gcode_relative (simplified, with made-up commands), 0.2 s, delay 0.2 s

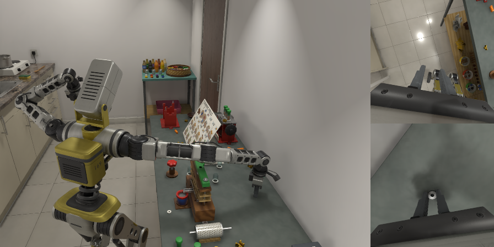R 301 -735 13, 0 0 -100, -100 2 0, 20. L 295 270 333, 30 0 -95, 0 -100 0, 35. Base. Camera -834 -742 911, 85 30 -43, 34 -94 2

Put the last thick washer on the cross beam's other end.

T1 G91 G1 X0.2 Y-0.1 Z20.6 A0.0 B0.0 C0.0 S16.2
